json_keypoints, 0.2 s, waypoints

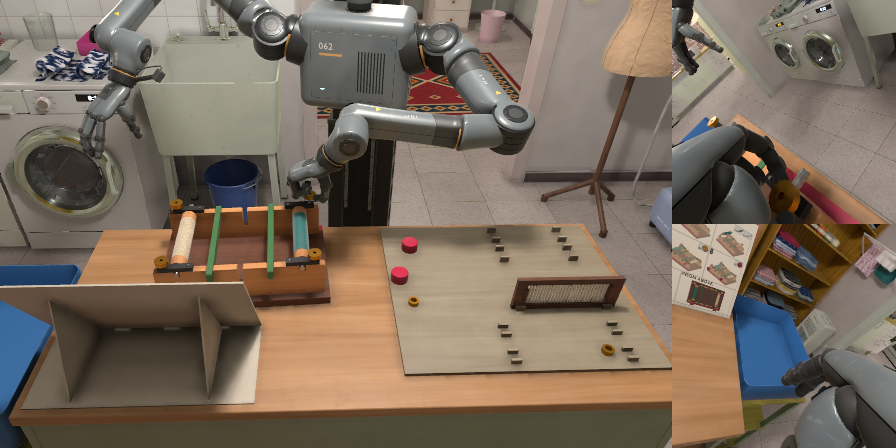R 424 -510 224, 0 0 -100, 91 -42 0, 96, tips 17 -13 122, 29 106 123, 6 107 125, -18 107 121. L 412 -46 121, -2 0 -100, 10 99 0, 10, tips 17 -27 107, 25 -64 109, 6 -44 64, -14 -42 56. Base. Camera 1439 228 839, -79 -16 -60, -21 98 1
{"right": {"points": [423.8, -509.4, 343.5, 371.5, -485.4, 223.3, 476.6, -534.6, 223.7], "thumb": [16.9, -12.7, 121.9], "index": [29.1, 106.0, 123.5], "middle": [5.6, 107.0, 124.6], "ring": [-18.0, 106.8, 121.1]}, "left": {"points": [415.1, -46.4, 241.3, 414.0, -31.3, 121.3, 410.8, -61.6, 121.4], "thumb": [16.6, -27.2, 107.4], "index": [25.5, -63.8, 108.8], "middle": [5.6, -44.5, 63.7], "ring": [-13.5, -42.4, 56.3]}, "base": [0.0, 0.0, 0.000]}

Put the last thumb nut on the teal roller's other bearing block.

{"right": {"points": [423.7, -509.4, 343.6, 371.4, -485.4, 223.4, 476.4, -534.6, 223.8]}, "left": {"points": [414.8, -46.7, 238.4, 412.6, -37.0, 118.4, 410.5, -56.9, 118.5], "thumb": [18.3, -34.4, 104.9], "index": [24.6, -55.2, 105.1], "middle": [5.6, -44.1, 64.0], "ring": [-13.4, -42.5, 56.2]}}
